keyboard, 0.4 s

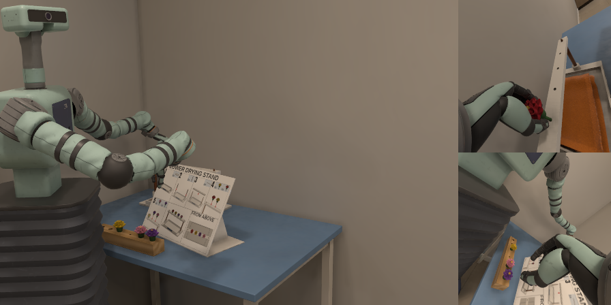R -252 440 1589, -19 96 19, -54 -26 80, 15, tips 13 20 104, 13 59 105, 6 36 62. L -313 511 2314, 3 100 -4, -98 2 -20, 21, tips 13 -19 104, 20 -52 105, 5 -53 104. Base. Camera 746, -1 21 98, 100 2 0

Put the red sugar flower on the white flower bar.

L> f9 x15
